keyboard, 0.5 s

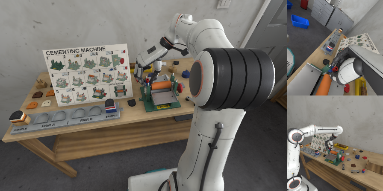R 22 452 545, -2 100 1, -98 -1 -18, 18, tips 21 49 176, 34 88 178, 9 88 178, -14 61 80, -31 59 72. Base. Head -10 46. Camera 588, 0 72 70, 100 0 0

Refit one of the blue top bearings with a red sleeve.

> d3 f2 w1 i1 l7 z10 thumb 0 -10 1 index 0 8 1 middle 0 8 1 little 0 0 1
